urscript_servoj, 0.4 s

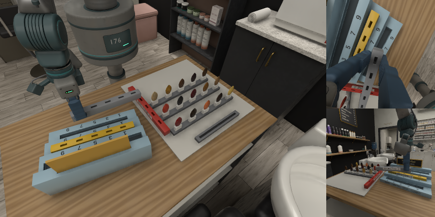R joints 32 48 99 -7 32 -113, 510 -320 133, -1 -7 -100, -100 6 1, 25. Torso joints 382. Base. Camera 953 -311 551, -52 40 -76, 59 80 2
servoj([0.5617, 0.8314, 1.7243, -0.1182, 0.5589, -1.9687])
rq_move(183)
set_torso([0.382])
set_base([0.000, 0.000, 0.0000])

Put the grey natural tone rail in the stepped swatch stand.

servoj([0.6597, 0.9601, 1.6212, -0.1586, 0.5309, -1.8577])
rq_move(211)
